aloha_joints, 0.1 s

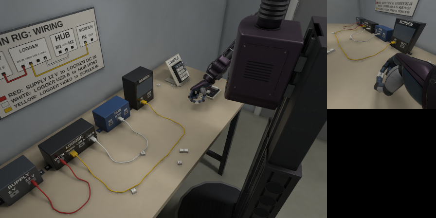R joints -18 82 -41 122 16 -2 72, 261 -205 53, -15 50 -85, 96 29 0, 6, tips 15 25 91, 15 50 92, 5 36 60, -8 34 53, -18 33 49. Torso joints 738. Base. Camera 74 677 730, 29 -72 -63, -92 -38 0
[-0.311, 1.434, -0.722, 2.133, 0.286, -0.039, 1.255, 0.07, 0.015, 0.025, 0.091, 0.015, 0.050, 0.092, 0.005, 0.036, 0.060, -0.008, 0.034, 0.053, -0.018, 0.033, 0.049, 0.738, 0.000, 0.000, 0.000]

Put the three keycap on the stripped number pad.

[-0.668, 1.429, -0.368, 2.115, 0.256, -0.006, 1.297, 0.05, 0.015, 0.026, 0.090, 0.015, 0.048, 0.091, 0.005, 0.036, 0.061, -0.008, 0.034, 0.053, -0.018, 0.033, 0.049, 0.738, 0.000, 0.000, 0.000]
